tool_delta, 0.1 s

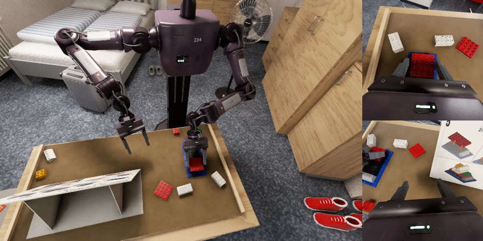R -161 662 386, 34 77 -55, -85 0 -52, 76. L 106 725 345, 11 73 -67, -99 0 -15, 71. Base. Camera 781, 4 77 64, 100 -5 0

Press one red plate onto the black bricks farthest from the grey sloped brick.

R500500500 L505500495500500500507 B500500500
